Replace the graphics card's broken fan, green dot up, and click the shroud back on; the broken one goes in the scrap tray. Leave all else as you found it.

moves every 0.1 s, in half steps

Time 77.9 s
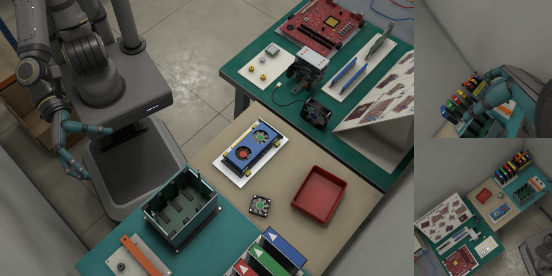C561 R441656332591525468465506406081t513490603i518589604m503590605e396625446

R500500498
Rm500499500
Ri498500500m500484499
Ri496500500m500463488
Ri496500500m501453468
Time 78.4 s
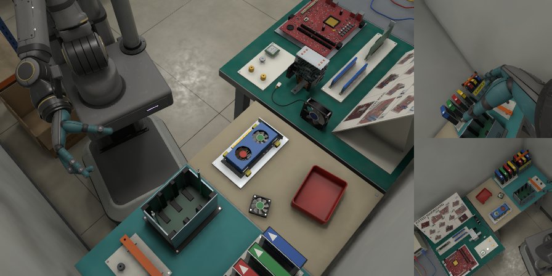C561 R441656332591525468465506406074t513490603i515589604m503563600e396625446

Ri497500500m502464463
Rm501483472
hold
Rm500498494
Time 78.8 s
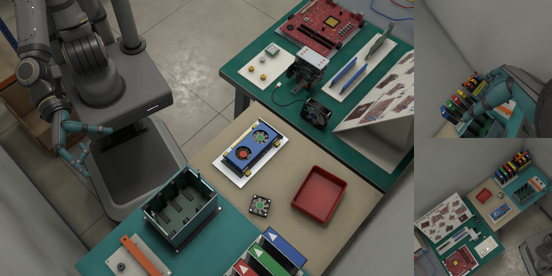C561 R441656332591525468465506406061t513490603i513589604m505536566e396625446

Rm500500496
Re508498501
Re520496501
Re530494501
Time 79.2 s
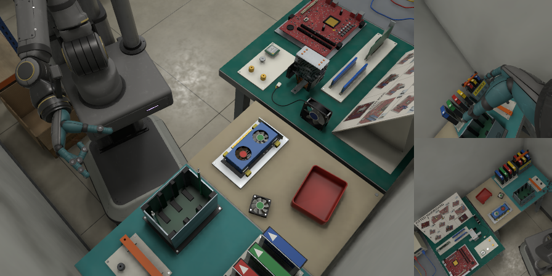C561 R440656332591525468465506406061t513489603i513589604m505537563e397625446

hold
hold
hold
hold
hold
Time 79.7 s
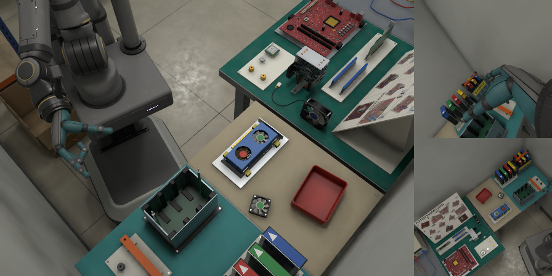C561 R441656332591525468465506406061t513489603i513589604m505537562e400624447

B503502500
B513508500
B526517500
B535523500
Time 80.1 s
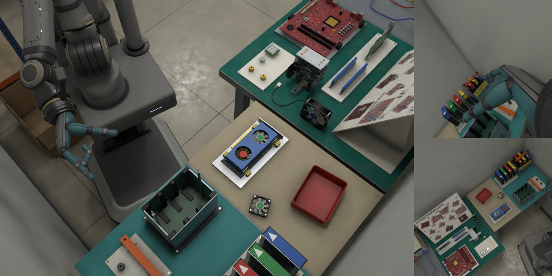C561 R445656329591525468465506406061t513489603i513589604m505537562e406624443

B534522499
B525516499
hold
hold
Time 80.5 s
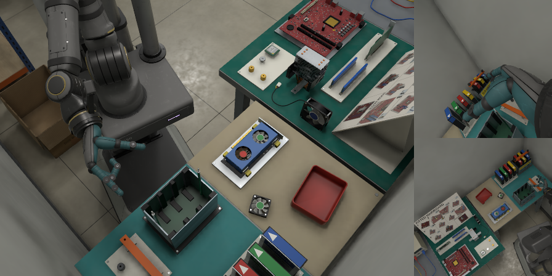C561 R458656322591526468465506406061t513489603i513589604m505537562e417624438

hold
hold
hold
hold
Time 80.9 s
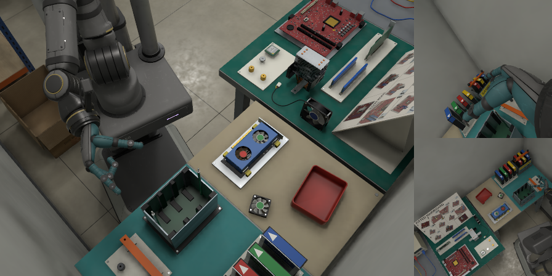C561 R457656323591525468465506406061t513489603i513589604m505537562e417624438

hold
R508506503499496504500
R519514509498490510500
R537526519495482517500
R554538530494472525500
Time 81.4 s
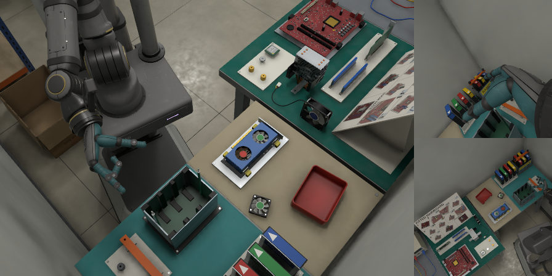C561 R459658324591529471469504405061t513489603i513589604m505537562e417624438

R572552539490464535500
R585562547489456541500
R592568552488452545500
R598570555488450547500
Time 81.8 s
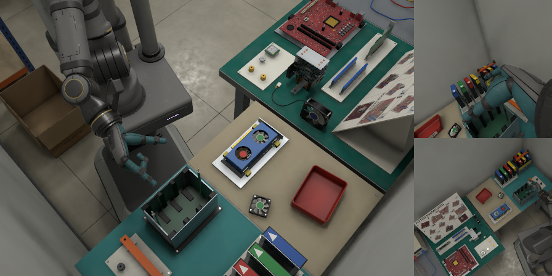C561 R471667332588546488490494401061t513489603i513589604m505537562e417623435

R598570555488450547500
R600572556486450546500
R600572558486450546500
R602572558486450546500
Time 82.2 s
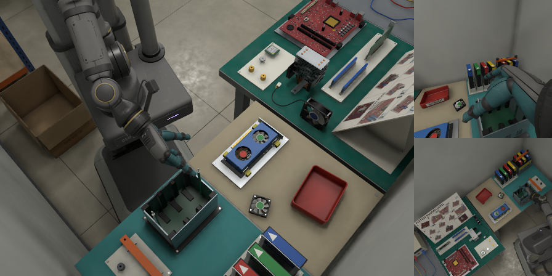C561 R486679341575566506518488402061t513489603i513589604m505537562e418621430

R602570558488450549500
R602570558488450547500
R602572558488450547500
R602570558488450547500
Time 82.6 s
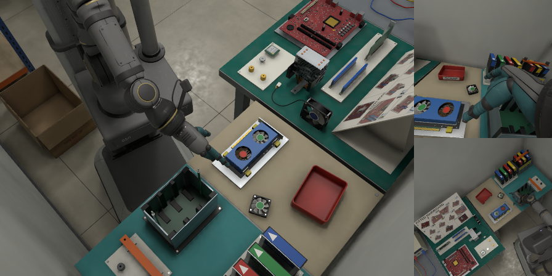C561 R501691351551584518547490412061t513489603i513589604m505537562e423619421

R594566555487454542500
R585558549490460537500
R566544540491468529500
R548530527493478519500
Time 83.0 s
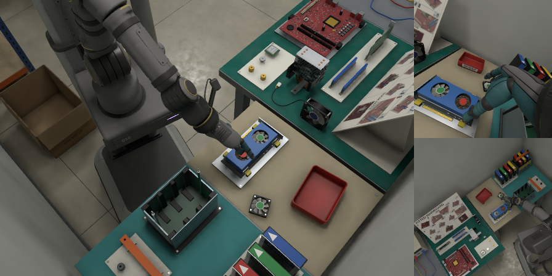C561 R513700359530593522565497424061t513489603i513589604m505537562e431619412

R528516515496486511500
R513508506
hold
hold
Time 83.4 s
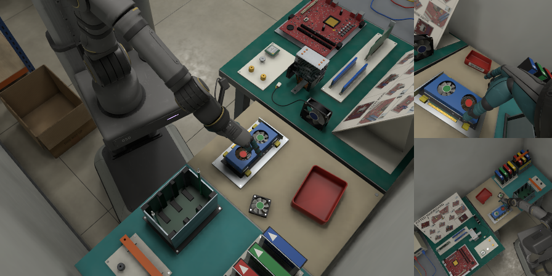C561 R518703361521595522571500430061t513489603i513589604m505537562e434619409

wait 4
R498500498
hold
hold
hold
R502506502
R507516509
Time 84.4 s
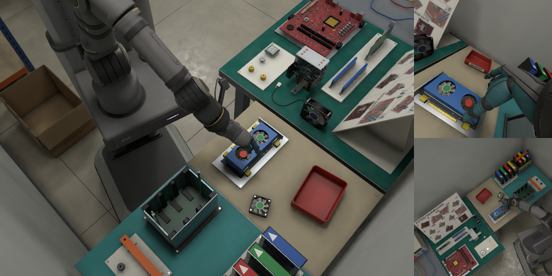C561 R518704361521595522571500430061t513489603i513589604m505537562e434619409

R517532519
R526546527
R529556529
R527558529
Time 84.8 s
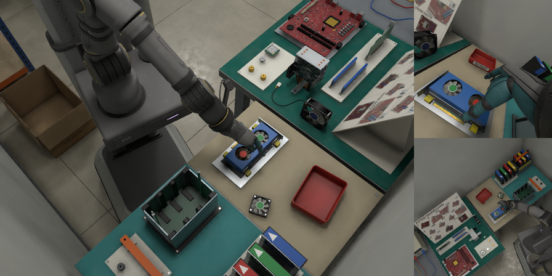C561 R520708364521595522571500430061t513489603i513589604m505537562e437620406

R521556522
R514550515
R507540505500502500500
R504528503
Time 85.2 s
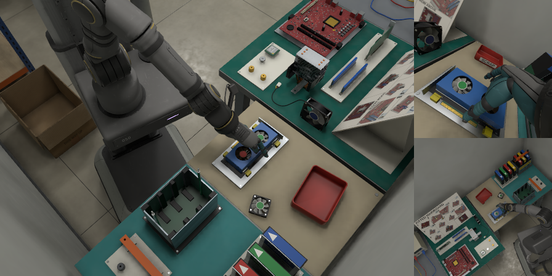C561 R524718368521595522571500430061t513489603i513589604m505537562e441622400

R502516500
hold
hold
hold
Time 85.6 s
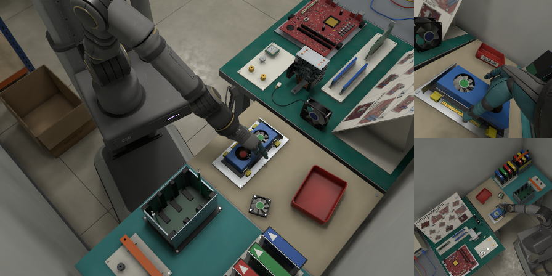C561 R524720368521595521571500429057t513492604i513586605m505537562e442622398

hold
Rt500505501i500496501
hold
Rt500505501i500495501
Rt500506500i500493500
Rt500506500
Rt500505500i500495500
Rt500505500i500494500
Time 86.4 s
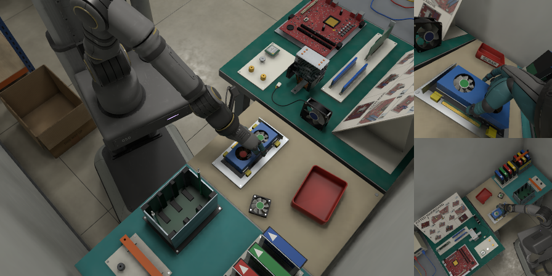C561 R524720368521595521571500429045t513500604i513578605m505537562e442622398

Rt500506500i500493500
hold
Rt499500500i500494500
Rt500506500i500493500
Rt501520499i501481498m501500498
Rt502532495i502470494m501500497
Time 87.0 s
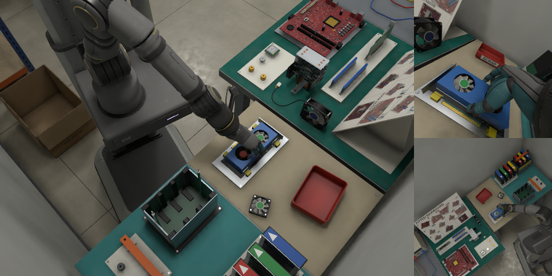C561 R524720368521595521571500429038t513504604i513571605m505537561e442622398

Rt502535494i503467492
R498498498t502536493i503466491m500500497
R498494498m500500497
R498490498t503535493
R496488497500500500500m500500497
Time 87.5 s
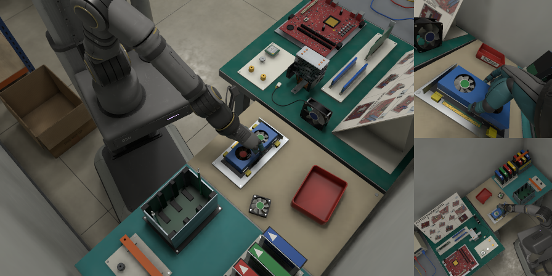C561 R524720368521595521571500430036t512505605i511571605m506537558e442622398

R497484495
R497482495
R497476495m500500498
R496478497
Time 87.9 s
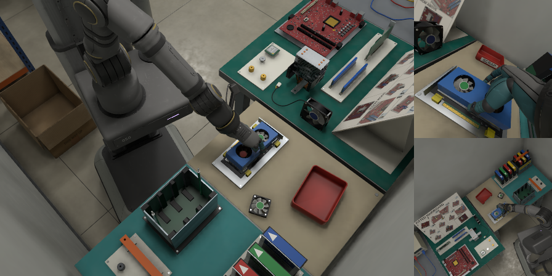C561 R524718368521595522571500430037t513505605i511570605m506537555e441622400

R495472495
R495466495t502535493m500501498
R497464495
R498468500
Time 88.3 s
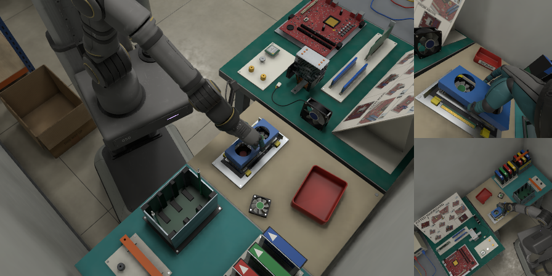C561 R524713368521595521571500430037t513505605i511570605m506538553e440621404

R498474500
Rt501535493
hold
hold
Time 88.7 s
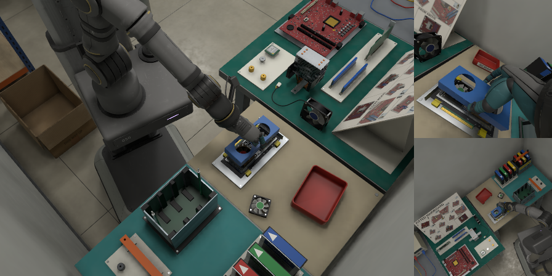C561 R524710368521595521571500429037t513505605i511570605m506538552e438620406

hold
Rt500535493
hold
R505500495t499532494i505469493
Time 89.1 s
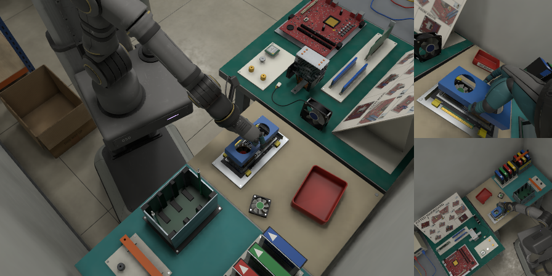C561 R524710368521595521571500429037t511505605i511570605m506538552e438620406

R516500491t500529495i505471494
R536500482t501527496i505473495
R558498471t502526497i504474496
R578502461t503525497i502475496
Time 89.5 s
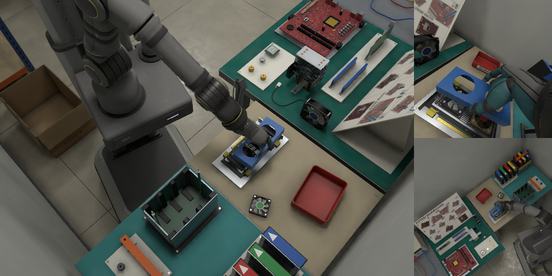C561 R530710365521595522571500430037t509505604i515571605m506538552e442621404

R596504451i501476496
R596516451t504524497
R582530457i501476496
R560546468
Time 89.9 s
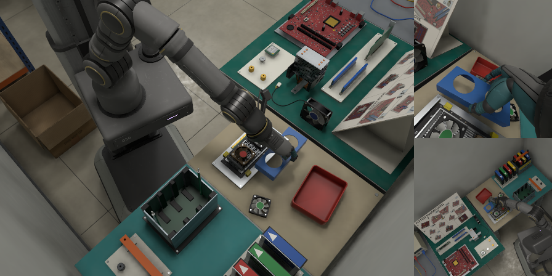C561 R544713358520595522571501430037t511505604i514571605m506538552e454627398

R536560480t503523498
R518564489i501477497
R507560495t503523498
R500548498
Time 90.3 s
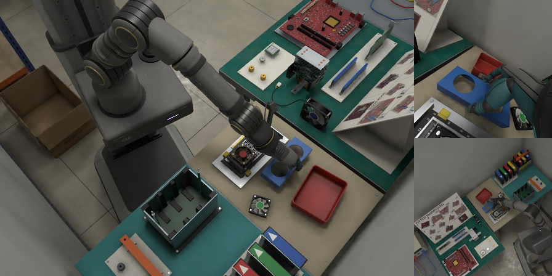C561 R547722357521595522571500430038t511504604i513571605m506538552e460632393

R500532500
R498518500
hold
R498504500
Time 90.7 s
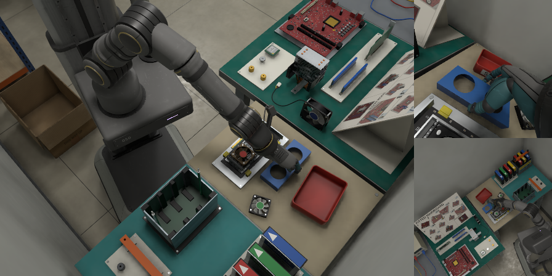C561 R547726357521595521571500430038t512504604i513571605m506538552e462634391

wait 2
Rt501518499i501483498
Rt500506500i500494500
R500498498t500499500i500501500
Rt500499500i500501500
Rt500498500i500502500
Rt500498500i500502500
Rt500495500i500506500m500500502
Rt501496500i500507500m500499505
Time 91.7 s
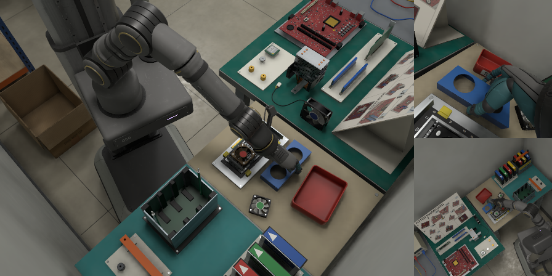C561 R548726357521595521571500429044t512500604i513575605m506538553e462634391

Rt501498500
Rm500500505
Rm500500505
Rm500500505
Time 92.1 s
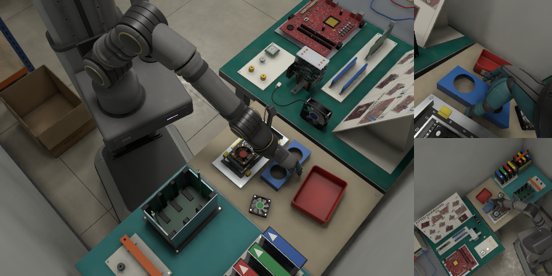C561 R548726357521595521571500429049t513498604i513580605m506537559e462634391

R498498500
R498490500
R498480500
R496464499
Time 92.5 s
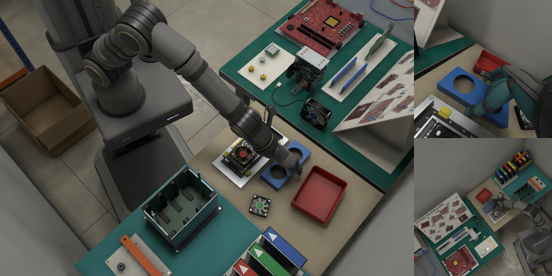C561 R548725357521595521571500429049t513498604i513580605m506537562e461633391

R492450501
R473442503
R452442508
R419454512
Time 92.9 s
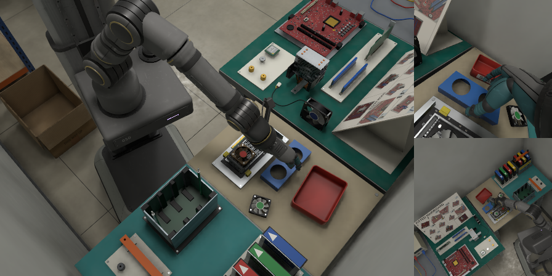C561 R545717357521595521571500429049t513498604i513580605m506537562e457629395

R394470516
R381486518
R381500518
R400514515
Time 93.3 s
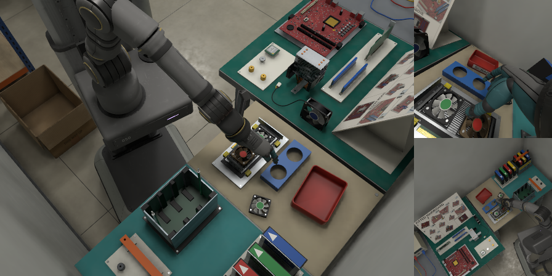C561 R528713360522595521571500429049t513498604i513580605m506537562e443623398

R423526511
R450534506
R473534502
R488528500
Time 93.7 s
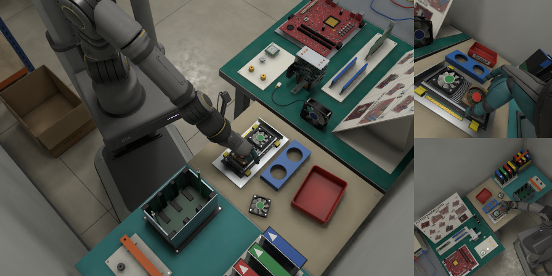C561 R519717362521595521571500429049t513498604i513580605m506537562e437622396

R494520499
R498512500
hold
hold
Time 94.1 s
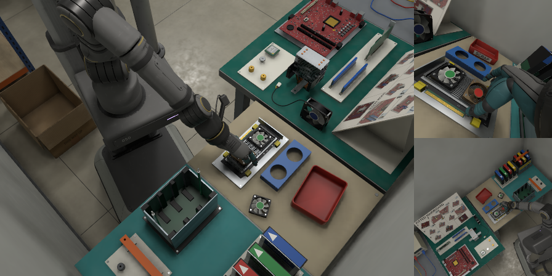C561 R518720362521595521571500429049t513498604i513580605m506537562e436623393

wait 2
Rt500506500i500496500
hold
Rt500506500i500496500
Rt500505500i500496500
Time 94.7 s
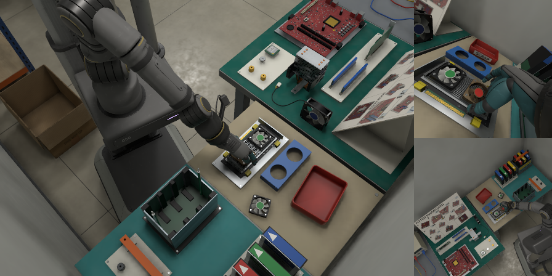C561 R518720362521595521571500429041t513504604i513576605m506537562e436623393

Rt500505500i500496500
Rt500505500i500496500
Rt500504500i500496500
Rt500499500i500496500
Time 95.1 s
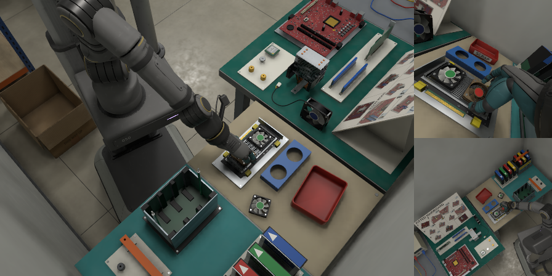C561 R518720362521595521571500429034t513508604i513571605m506537562e436623393

Ri500496500
Ri500495500
Ri500495500
Ri500495500
Rt500505500i500497499
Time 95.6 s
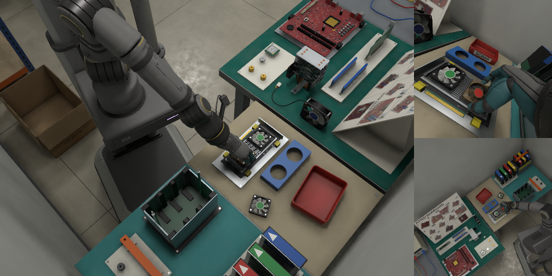C561 R518720362521595521571500429034t513506604i513566606m506537562e436623393

Rt501510500i501492499m500500498
Rt501515499i502487498m500500497
Ri501487498
R498496498t500515499i501485498m500500497
